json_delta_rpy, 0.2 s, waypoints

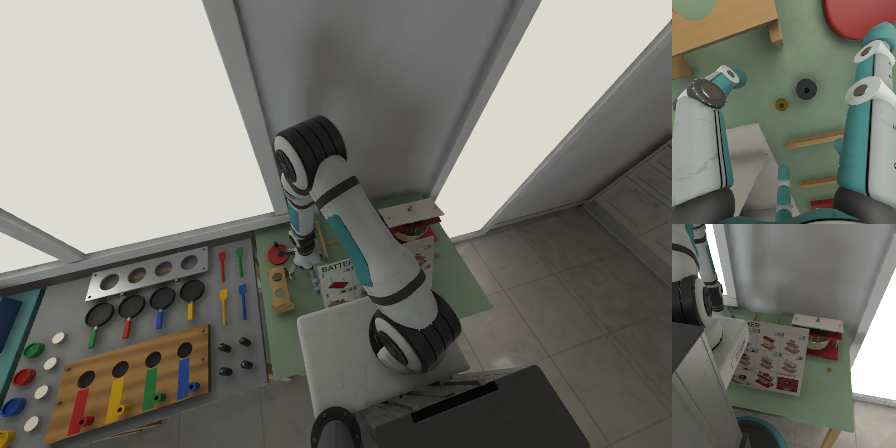R 436 153 874, 0 0 -100, 36 -93 0, 141, tips 0 -76 147, 110 -36 132, 47 64 147, -47 64 147, -113 -37 129. Base. Camera 10 168 1794, 54 -16 -83, -28 -96 0

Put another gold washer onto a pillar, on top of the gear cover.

{"arm": {"position": {"x": -1.9, "y": 2.0, "z": -7.9}, "rotation": {"roll": -0.1, "pitch": 0.0, "yaw": -9.5}, "grip": 0.79, "thumb": {"thumb_x": 0.0, "thumb_y": 4.4, "thumb_z": 0.0}, "index": {"index_x": 2.7, "index_y": -1.0, "index_z": -2.5}, "middle": {"middle_x": -6.5, "middle_y": -9.0, "middle_z": 0.0}, "ring": {"ring_x": 7.0, "ring_y": -8.9, "ring_z": 0.0}, "little": {"little_x": 0.2, "little_y": 0.0, "little_z": -0.1}}}
